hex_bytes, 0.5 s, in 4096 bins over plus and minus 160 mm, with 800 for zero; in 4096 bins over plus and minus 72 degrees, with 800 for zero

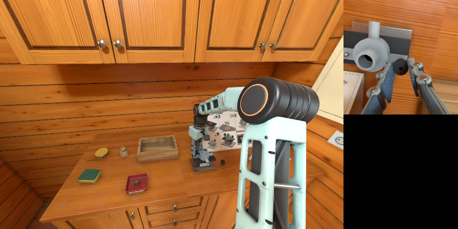R 149 536 516, 0 100 1, -84 0 -54, 26. Base. Camera 661, 0 48 88, 100 0 0

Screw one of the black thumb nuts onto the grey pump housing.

8057FC7FF8017FE814BDC800800800
